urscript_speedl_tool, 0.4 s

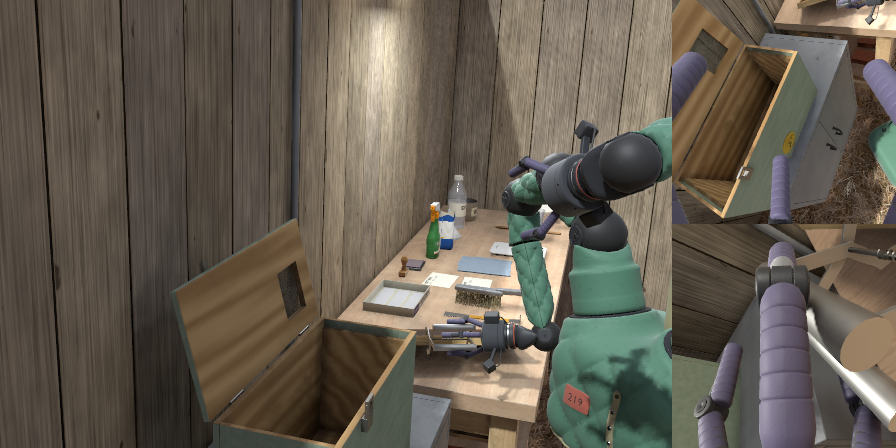R 311 782 1893, -94 16 29, 33 44 83, 79. L 321 274 1222, -26 43 87, 95 -5 31, 102. Camera 1800, 1 25 97, 100 -3 0

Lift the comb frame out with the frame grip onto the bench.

speedl(in_tool([-0.086, 0.017, 0.005, 0.01, 0.07, -0.17]), a=5) # right
rq_move(152) # right
speedl(in_tool([0.000, 0.000, -0.001, 0.00, 0.00, 0.00]), a=5) # left
rq_move(0) # left
